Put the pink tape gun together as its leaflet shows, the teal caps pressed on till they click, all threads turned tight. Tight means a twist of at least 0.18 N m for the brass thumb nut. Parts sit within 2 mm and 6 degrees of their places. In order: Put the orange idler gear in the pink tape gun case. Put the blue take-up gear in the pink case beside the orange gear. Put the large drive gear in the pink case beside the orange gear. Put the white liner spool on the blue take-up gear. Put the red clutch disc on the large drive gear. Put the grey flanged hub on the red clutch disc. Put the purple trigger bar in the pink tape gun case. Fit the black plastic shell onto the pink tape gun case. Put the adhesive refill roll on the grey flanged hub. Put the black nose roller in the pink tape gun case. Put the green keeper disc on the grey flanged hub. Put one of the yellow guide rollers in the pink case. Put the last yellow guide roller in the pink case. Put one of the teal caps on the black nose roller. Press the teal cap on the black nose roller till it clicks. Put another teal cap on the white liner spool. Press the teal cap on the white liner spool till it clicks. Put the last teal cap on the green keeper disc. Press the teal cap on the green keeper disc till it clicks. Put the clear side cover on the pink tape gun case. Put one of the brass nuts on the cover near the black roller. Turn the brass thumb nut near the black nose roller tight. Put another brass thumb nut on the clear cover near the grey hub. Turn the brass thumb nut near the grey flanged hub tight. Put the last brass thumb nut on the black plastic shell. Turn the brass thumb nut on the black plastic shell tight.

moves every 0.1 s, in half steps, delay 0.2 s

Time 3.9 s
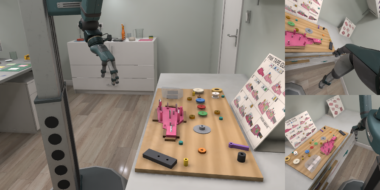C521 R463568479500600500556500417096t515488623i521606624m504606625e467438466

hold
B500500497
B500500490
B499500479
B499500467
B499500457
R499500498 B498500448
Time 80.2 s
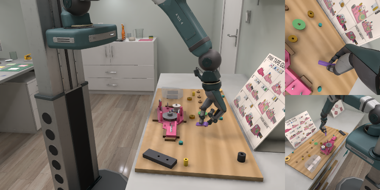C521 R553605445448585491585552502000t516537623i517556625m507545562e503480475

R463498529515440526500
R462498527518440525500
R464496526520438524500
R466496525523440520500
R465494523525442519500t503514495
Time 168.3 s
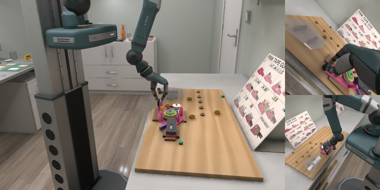C521 R517606515500600500600500494004t515533624i515560626m507543571e511468512

hold
R499498498t500503499i500497499
Rt500501500i500499500
R500496500t500499500i500501500
R500494500t500497500i500503500
R503486501t500494500i499507500
R510480502t500496500i499506500m500500502
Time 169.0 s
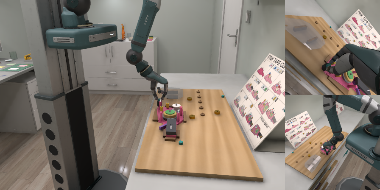C521 R517605515500600500600500494005t515532625i516560626m506543569e511467512

R539482512500496500500
R568490521500492500500i500501500m500500502
R589498529500490500500m500500502
R597502531500490500500m500500502
R600504532500492500500m500500502
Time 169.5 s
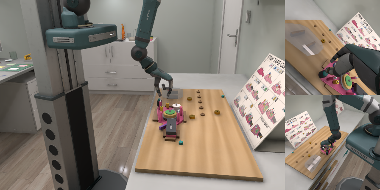C521 R525602518500600500600500497012t515528624i515566625m506543571e509462514

R599504531500492500500m500500502
R599504531500494500500
R600504532501494497500
R600504532501494497500
R600504532500494500500
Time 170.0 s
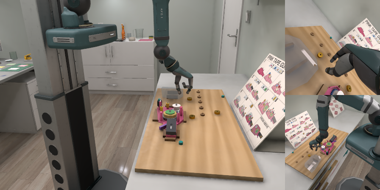C521 R551603526499600500600501505012t515528624i515566626m506543574e509463520

R599504531500496500500
R599504531501496497500
R599504531501496497500
R597504531500496500500
R597504531500496500500
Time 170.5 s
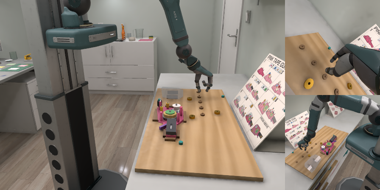C521 R577604534500600500600500509012t515528624i515566626m506543574e512472524

R593506529
R573512523501498497500
R549518514
R523514507
hold
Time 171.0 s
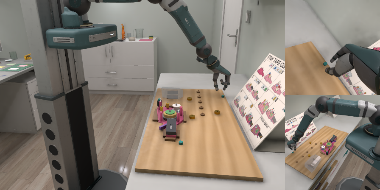C521 R601606542499600500599501512012t515528624i515566626m506543574e514488527

hold
hold
R502514499
R502526499
R501530497
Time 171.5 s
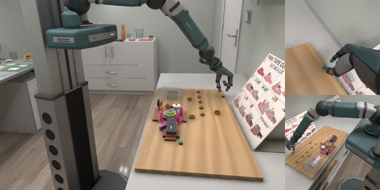C521 R604608543500600500599500513012t515528624i515566626m506543574e514493528

R502524499
R497522499
R500518500
hold
R500502500
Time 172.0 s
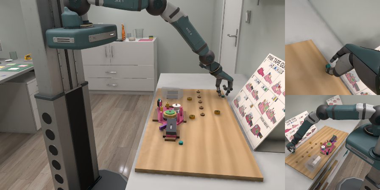C521 R604615543500600500599500512012t515528624i515566626m506543574e514500527

hold
hold
Rt500505500i500495500
hold
Rt500505500i500494500
Rt500505500i500494500
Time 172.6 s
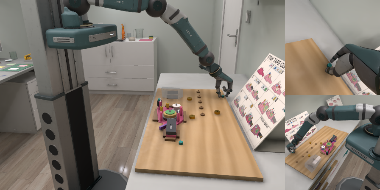C521 R604616543500600500599500512011t515528625i515566626m506543574e514501527

Rt500505500i501494500
Rt500502499i500498499
Rt501505498i501494498m500500499
Rt501509497i502491497m500500497
R499498498
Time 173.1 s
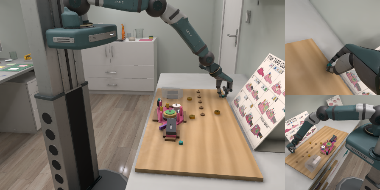C521 R604616543500600500599500512004t515532625i516560626m506543574e514501527

R491486495m500500497
R480474490i501491497m500500497
R456472472500502500500m500500497
R431478457500506500500m500500497
R418484448500508500500
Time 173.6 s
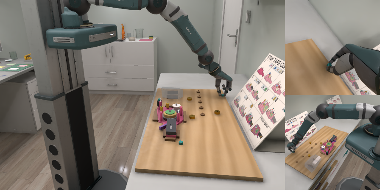C521 R602613542500600500599500512003t515533624i516559626m506543570e515496527

R414486446500508500500m500500497
R414486446499508503500
R413486448499508503500
R412486446501510502500m500500497
R414486446500512500500
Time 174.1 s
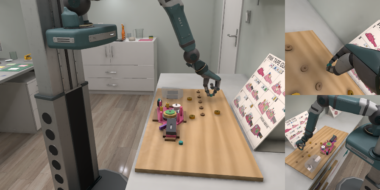C521 R582608529501600500600499506003t515533624i516559626m506544566e513477521

R414486446500512500500
R414488446499512503500m500501499
R414486446499512503500
R416486445498514501500
R414486446500514500500
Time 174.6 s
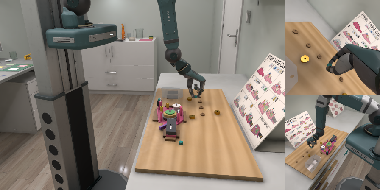C521 R559605515501600500600499496003t515533624i516559626m507544563e510466513

R420488447500514500500
R436500458501512502500
R457512470501508502500
R479512483
R492504493500502500500
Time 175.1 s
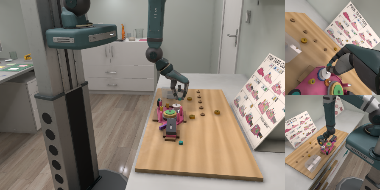C521 R538602502501600500599499483004t515533624i516559626m507545563e508461504

hold
hold
R499502498502504499500
R499502498505508497500
R497502499507510497500
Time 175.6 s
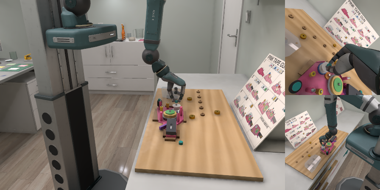C521 R535603500501600500598500481004t515533624i516559626m507545563e508462502

R497502499507510497500
R499506498
R499510498502502499500
R500512500
R500512500
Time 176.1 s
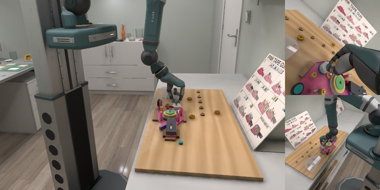C521 R535604500503600505597498474004t515533624i516559626m507545563e508464501

hold
hold
hold
Rt501504499i501496499
Rt500499500i500499500
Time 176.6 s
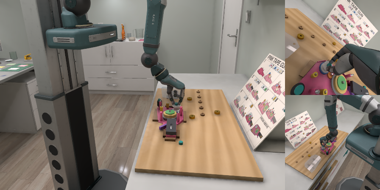C521 R535606500503600505596498474004t515533624i516559626m507545563e509466501

Rt500498500i500502500
Rt500496500i500504500
Rt500494500i499507499m500500502
Rt500496500m500497504
Ri499503500m500499507
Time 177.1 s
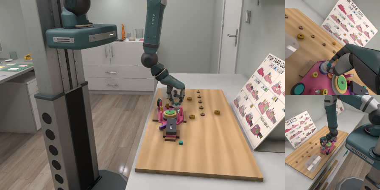C521 R535606500503600505596498474008t515530624i516562626m507545563e509466501

Rm500500504
R500496500500498500500m500500503
R502488499496496502500m500500502
R503484501495492503500
R504488503493488503500m500500502
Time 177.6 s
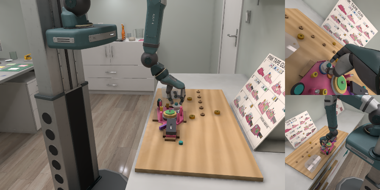C521 R535606500503600504597498474013t515527624i515567626m507543569e509466501

R504494503494490505500m500500502
R501498502497494504500m500500502
Rm500500502
R499500498m500500502
hold
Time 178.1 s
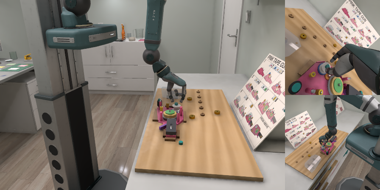C521 R536603500500600500598500482013t515527624i515567626m507543572e508462502

Rm499501501
Rt500505500i500494500
hold
Rt500505500i501493500
Rt500505500i501493500m500500501
Rt500504500i501494500
Rt500504500i501493500
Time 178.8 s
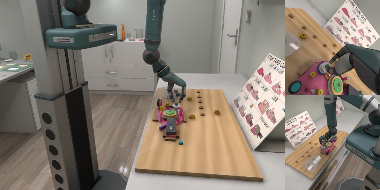C521 R536603500500600500598500481006t515532624i515561626m506543574e508462502

Rt500505500i501493499
Rt500505500
Rt500505500i500497499
R498508501t500505500
R498518501t500504499i500496499m500500499
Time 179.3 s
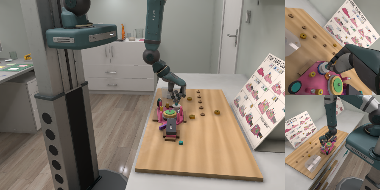C521 R536603500500600500598500481000t515538625i517551626m506543574e508462502

R500524500t500505498i501494498m500500497
R500530500500500500500t501508497i502491497
R500530500t501511496i502488496m500500497
Rm500500497
Rm500500497
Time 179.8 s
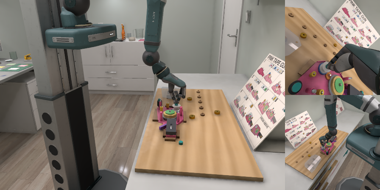C521 R536605500501600500598499481000t515540624i517551625m506543572e509464502

Rm500500497
hold
Rm501500497
hold
R500520500t501506498i501495498m501500500
R500510500t500496499i499506500m500500505
R498502501t500489500i498515501m499500506
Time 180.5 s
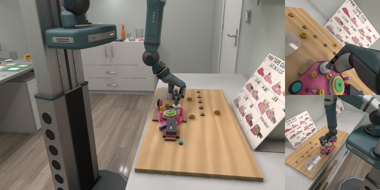C521 R536605500501600500598499481000t515540624i517550625m507543566e508464502

R498496501t500488500i498516500m499500506
R500494500t500487501i498516500m500500502
Rt500495501i499507500m500500502
R498504501t500499500i500501500
R498510501i500498500
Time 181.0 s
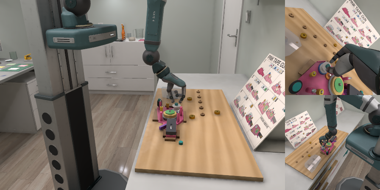C521 R536604500500600500598500481010t515529624i515565625m506543573e508463502

R498512501
R500510500
R500508500i500499500
hold
hold
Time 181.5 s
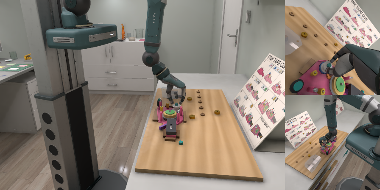C521 R535606500500600500598500481012t515528624i515566625m506543574e509465502

hold
Rt500504500i500495500
hold
Ri500495500
Rt500503500i500495500
Rt500503500i500499500
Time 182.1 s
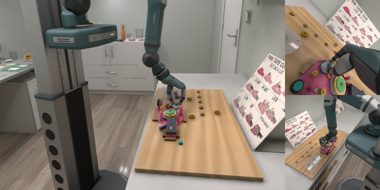C521 R535607500500600500598500481007t515531624i515562625m506543574e509466502

hold
Rt500501500i500496499
Rt500502499i501494498m500500498
R500498500i501493498m500500497
R500496500t500503499m500500497
R497494499i501495499m500500497
Rm500500497
hold
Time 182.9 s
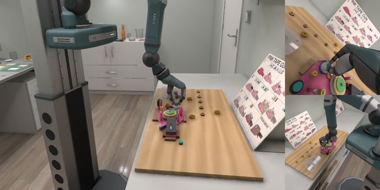C521 R535606500500600500598500481004t515532624i516559625m506544572e509465502

hold
Rt500502500i500497500
Rt500499500i499500500m500500501
Rt500498500i500502500
Rt500495500i500504499
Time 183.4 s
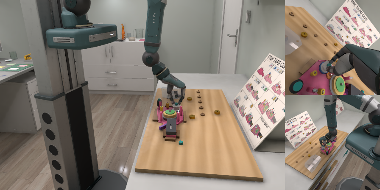C521 R535606500500600500598500481004t515533624i516560626m506544569e509465502

Rt500497500
hold
Ri500502500m500500502
hold
R500492500t500499500m500500502
R500478500m500500502
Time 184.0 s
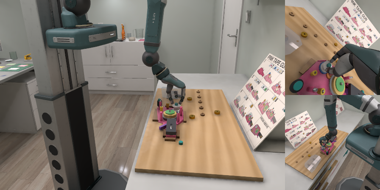C521 R535606500500600500598500481010t515529624i516565625m506544571e509465502

R499466483497502499500m500500502
R496460455494504501500
R495468429491506500500m500500501
R492490409487506502500
R491508398486506502500
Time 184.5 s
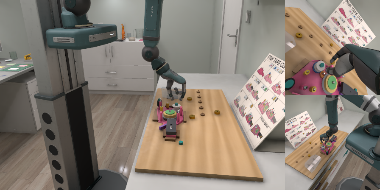C521 R535599494500600497598499480011t515528624i516565626m507544573e506459499

R492514395486508502500
R491514393486508502500
R490514394486506504500
R490516394486504504500
R490516394485504505500
